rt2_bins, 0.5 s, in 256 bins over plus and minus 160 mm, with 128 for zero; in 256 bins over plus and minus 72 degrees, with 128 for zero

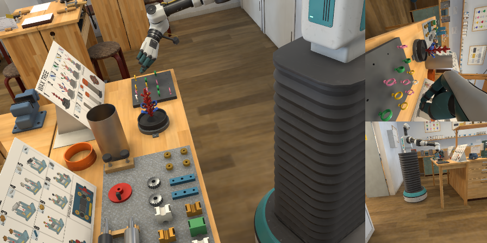R 410 -638 956, 67 -19 -72, 36 93 9, 0, tips 15 41 125, 17 52 126, 7 44 72, -10 40 64, -21 39 58. Base. Camera 870 633 1657, -34 -72 -60, -83 53 -16

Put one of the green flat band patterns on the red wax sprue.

0 113 104 105 123 137 123 221 128 113 129 126 144 129 128 128 130 128 128 130 128 128 129 128 128 128
